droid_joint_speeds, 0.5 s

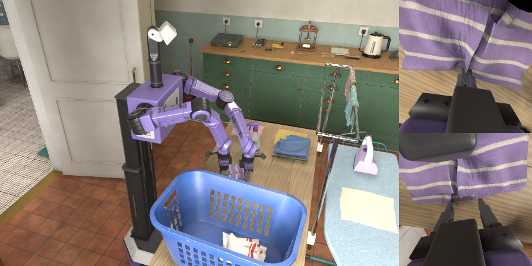R joints 110 -13 31 93 -47 -36 62, 415 4 839, 0 0 -100, 38 -93 0, 59. L joints 73 12 75 63 -76 -78 -83, 543 50 815, 0 0 -100, -34 94 0, 3. Torso joints 841. Base. Camera 761 -1435 2032, -27 80 -53, 95 31 -1

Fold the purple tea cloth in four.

[0.04, -0.03, 0.05, -0.01, 0.06, -0.06, 0.01, 0.36, 0.00, 0.00, 0.00, 0.00, 0.00, 0.00, 0.00, 0.98, 0.000, 0.000, 0.000, 0.000]
